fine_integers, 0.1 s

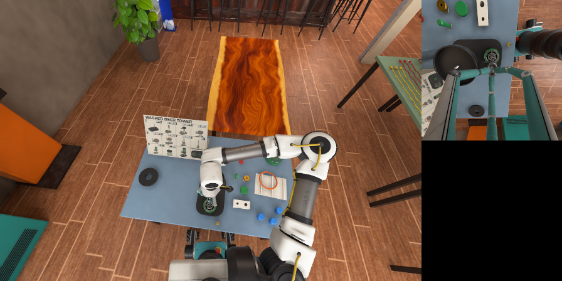R 326 -5 237, 0 2 -100, -77 64 1, 12, tips 0 -11 199, 11 7 199, -12 7 199. Base. Camera 110 -7 1114, 53 -1 -85, -2 -100 0
32609,-521,23719,-13287,28402,242,1228,0,-1115,19873,1077,723,19870,-1170,674,19895,0,0,0

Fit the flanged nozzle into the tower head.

32607,-513,23030,-13287,28402,222,0,0,92,19450,-688,-202,19087,653,-283,19107,0,5,0
